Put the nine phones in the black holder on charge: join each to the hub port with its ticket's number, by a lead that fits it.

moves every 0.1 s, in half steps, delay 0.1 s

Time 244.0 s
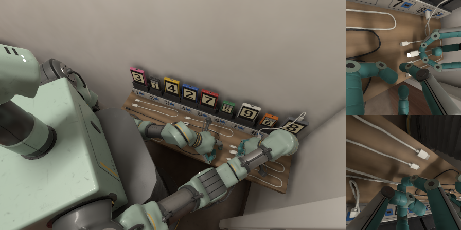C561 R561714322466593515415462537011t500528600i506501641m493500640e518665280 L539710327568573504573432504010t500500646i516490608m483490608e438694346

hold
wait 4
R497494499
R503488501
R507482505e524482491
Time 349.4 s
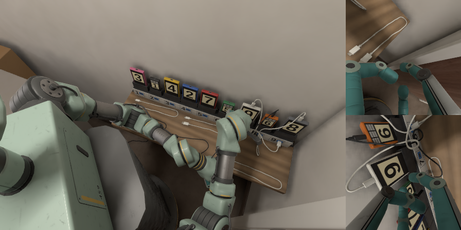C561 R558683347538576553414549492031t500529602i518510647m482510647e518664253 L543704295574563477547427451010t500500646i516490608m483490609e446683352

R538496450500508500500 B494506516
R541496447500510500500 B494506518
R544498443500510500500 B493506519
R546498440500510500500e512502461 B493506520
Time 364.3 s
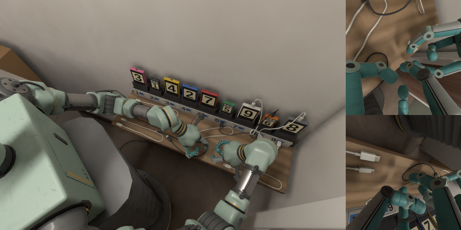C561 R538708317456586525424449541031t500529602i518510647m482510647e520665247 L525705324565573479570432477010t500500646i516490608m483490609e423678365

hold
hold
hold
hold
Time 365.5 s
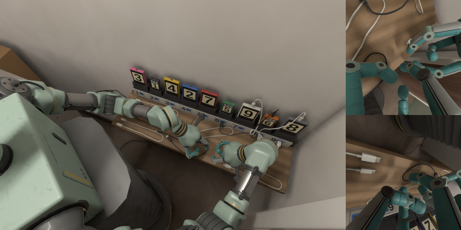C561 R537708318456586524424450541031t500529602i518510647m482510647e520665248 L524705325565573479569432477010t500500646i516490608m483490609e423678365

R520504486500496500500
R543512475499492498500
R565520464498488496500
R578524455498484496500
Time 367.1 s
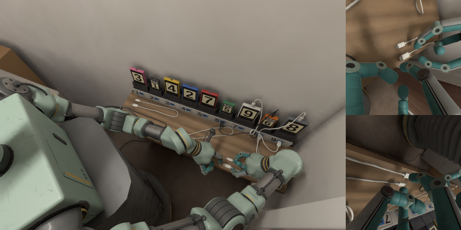C561 R556715307454587517419451531031t500529602i518510647m482510647e526655257 L538713313567573490573432489010t500500646i516490608m483490609e434681346

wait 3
R495496498
L496496502500498500500
hold
hold
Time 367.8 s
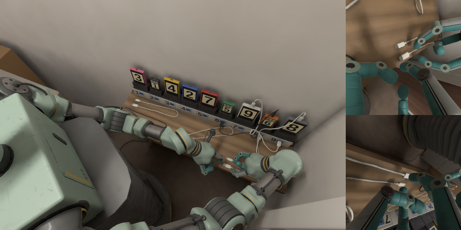C561 R556715307454587517419451531031t500529602i518510647m482510647e526655256 L538713313567573490573432489010t500500646i516490608m483490609e434681346

L497496499
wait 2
R493500499 L502502499
R491506500501500497500 L506508499
R489516501 L514516498
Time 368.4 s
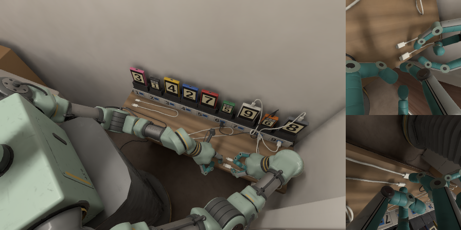C561 R556716307454587517419451531031t500529602i518510647m482510647e525656256 L538713313567573490573432490010t500500646i516490608m483490609e434681346

R488522503 L521522497
R490524503 L522524496501502497500
R492520502 L519524498
R494512501 L509520500
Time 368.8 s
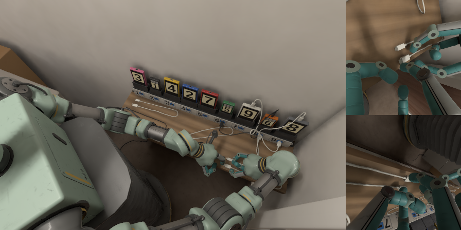C561 R555720308455588517418452531031t500529602i518510647m482510647e524657257 L542717312567573490572432489010t500500646i516490608m483490609e437679344

R494506501 L500516500
L494512501
R495498498 L492508502
hold
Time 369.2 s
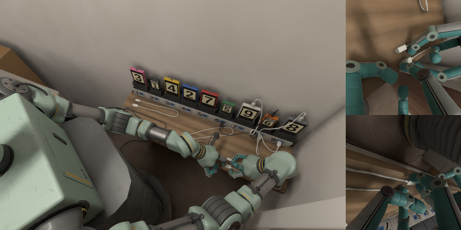C561 R555721308455588517418452531031t500529602i518510647m482510647e524657258 L542720312568573490572431489010t500500646i516490608m483490609e436680344

L495502503
Lt500499500
hold
hold
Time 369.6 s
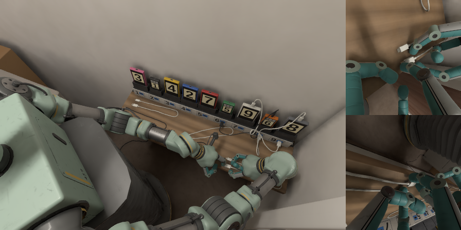C561 R555721308455588518418452531031t500529602i518510647m482510647e524657258 L542720313568573490572431489010t500501647i516490608m483490609e436680344

Ri491495497m509495497 Lt500499500
Ri488493494m512493494
Ri488493494m512493494
Ri488494493m512493493
Ri489494492m511494492
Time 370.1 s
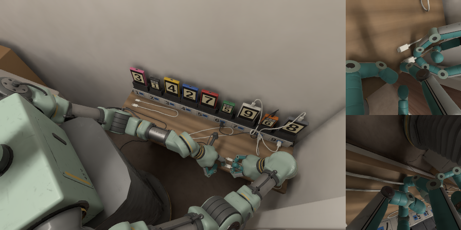C561 R555721308455588518418452531014t500529602i508503642m493504642e524657258 L542720313568573490572431489010t500501647i516490608m483490609e436680344

Ri489495492m511494492 Lt500498499
Ri488496493m512496492
Rt500499498m513498492
Rm514500492 Lt500501500
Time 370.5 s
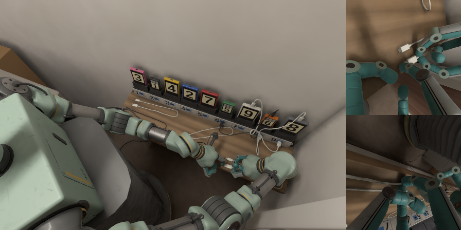C561 R555721308455588518418452531012t500528602i507500640m493500640e524657258 L542721313568573490572431489010t500499646i516490608m483490609e436680344

Rt500499498i487498492 Lt500501500
Ri485501491
hold
Ri486500492
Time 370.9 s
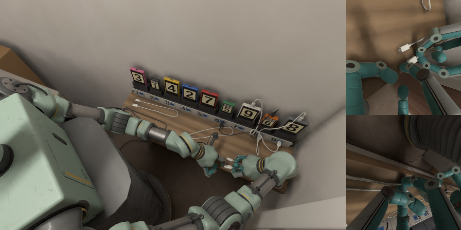C561 R555721308455588518418452531010t500528600i506501640m494501640e524657258 L542721313568573490572431489010t500500646i516490608m483490609e436680344

Rt500500501
L496496500
L494492501
L487486502
R496494500 L479476503
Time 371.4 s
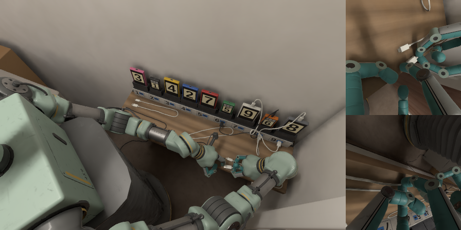C561 R555721308455588518418452531010t500527601i506501640m494501640e524657258 L542721313568573490572431489010t500500646i516490608m483490609e436680345

R496490502 L470464503
R497484504 L461450506
R496476506 L458446505
R496470506 L463452507e483508510
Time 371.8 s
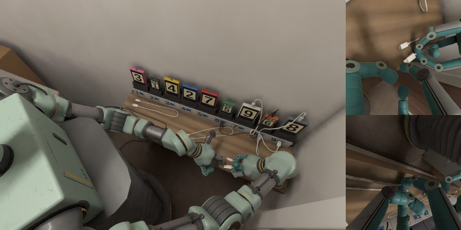C561 R555720308455588518418452531010t500528601i506501640m494501640e524657258 L537715313568573490572431489010t500500646i516490608m483490609e432681347

R498468505 L473464504
R499466507 L484478503
R500470504
R498476505
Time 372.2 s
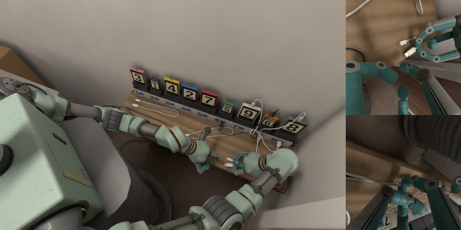C561 R556716309455588517418452531010t500528601i506501640m494501640e525656258 L533710314568573490572431489010t500500646i516490608m483490609e430682348

R497484504
hold
hold
hold
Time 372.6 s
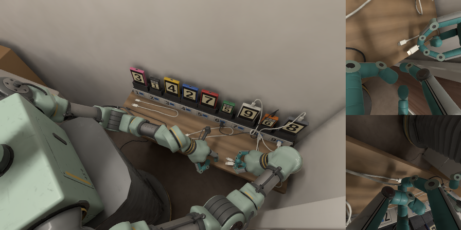C561 R556714310455588517418452531010t500528601i506501640m494501640e525655258 L533710314568573490572431489010t500500646i516490608m483490609e430682348

hold
hold
hold
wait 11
Re496498515
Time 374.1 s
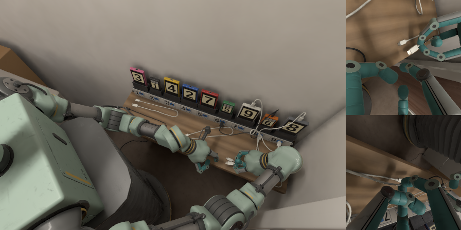C561 R556714310455588518418452531010t500528601i505501640m494501640e525655258 L533710314568573490572431489010t500500646i516490608m483490609e430682348

R496494500
Re490504525
Re488506526
R495496498
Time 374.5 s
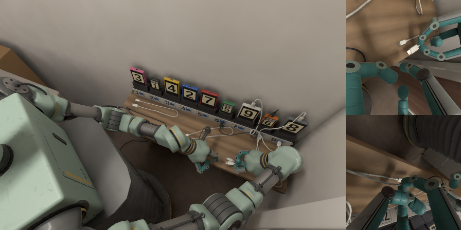C561 R556714310455588518418452531010t500528601i505501640m494501640e524656260 L533710314568573490572431489010t500500646i516490608m483490609e430682348

hold
hold
hold
hold
L497496499e508494507
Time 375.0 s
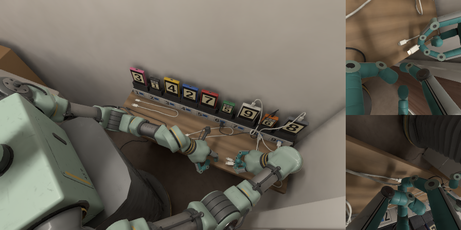C561 R556714310455588518418452531010t500528601i505501640m494501640e523657261 L533710314568573490572431489010t500500646i516490608m483490609e430682348

Le515482526
Le523468547
Le530456561
Le533448564
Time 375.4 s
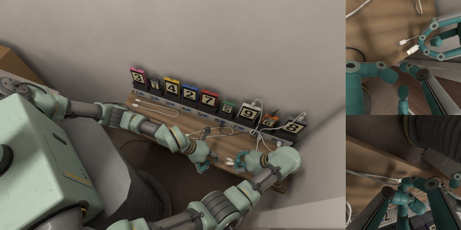C561 R556714310455588517418452531010t500527601i505501640m494501640e523657261 L533709314568573490572431489010t500500646i516490608m483490609e433679354

Le534444561
R496494500 Le533446555
R496488500500502500500 L501494506497496499500
R494480501502506499500 L503486512493492495500
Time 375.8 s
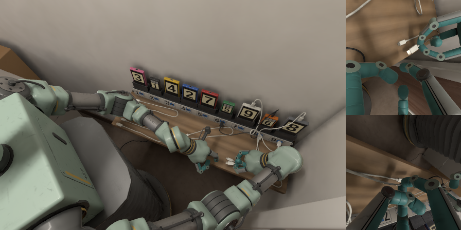C561 R556714310455588518418452531010t500528601i505501640m494501640e523657261 L533709314568573490572431489010t500500646i516490608m483490609e437671362

R495474504503516501500 L510476520487484491500
R495474509504526503500 L516466528483478484500
R496478515506536504500e491518486 L521458534480472481500
R495486518506542504500 L524454540476468478500
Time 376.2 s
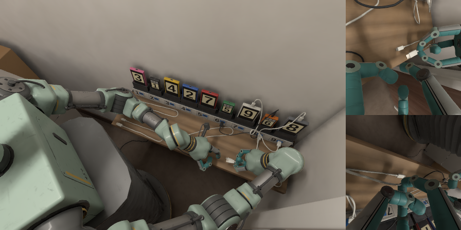C561 R556710312457587524423450540010t500528601i505501640m494501640e523659258 L536705318574567492567426502010t500500646i516490608m483490609e435672363

R496492520508546503500 L526452541473466477500
R499494521508548503500 L527452542473466475500
R499494521508548503500 L526452541474466475500
R498496519508548503500 L527450542474464475500
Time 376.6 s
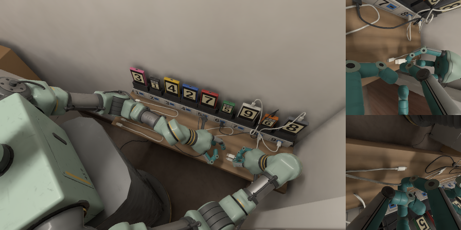C561 R556710316464585538436447556010t500528601i505501640m494501640e519665253 L541698325583556498555420525010t500500646i516490608m483490609e432675361

R496496520508550503500 L526452541475464476500
R497496521508550503500 L527452542475464476500
R497494521508550503500 L527452542475466476500
R497494521508548503500 L527452542474466475500
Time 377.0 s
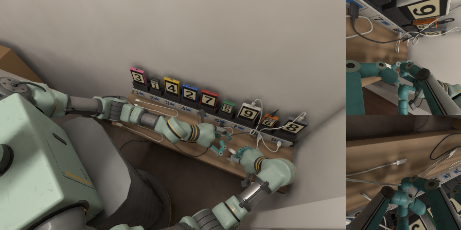C561 R557710319475582551455444569010t500528601i505501640m494501640e514671249 L546690332589545508537419546010t500500646i516490608m483490609e431678356

R497496521508548503500e463534498 L526450541474466475500
R498496523509548505500e461534503 L526450541474464475500
R498496523509548505500e459532507 L526452541475464476500
R498496523508550503500 L526452541475466476500
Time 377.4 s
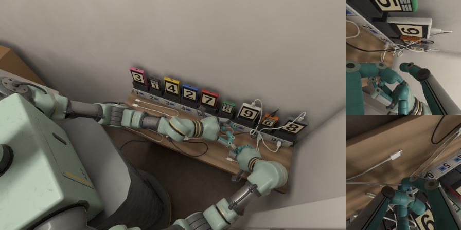C561 R557709323488579559476440576010t500527601i505501640m494501640e508677248 L551682339592535520516424563010t500500646i516490608m483490609e433680349

R495496522508550503500 L525454539476468478500
R496496524508550503500 L524458535477470480500
R496494524508548503500 L518466527483476484500
R496496524508548503500 L511476519488482488500
